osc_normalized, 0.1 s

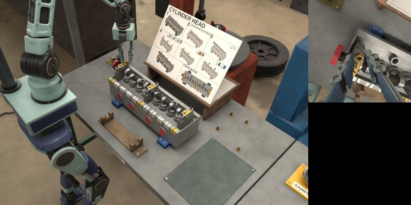R 441 18 215, 0 -1 -100, 69 -73 1, 26. Base. Camera -246 -980 1120, 46 53 -71, 75 -66 0

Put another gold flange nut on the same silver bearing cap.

[0.003, 0.002, 0.032, 0.000, -0.001, 0.007, 0.62, 0.000, 0.000, 0.000]
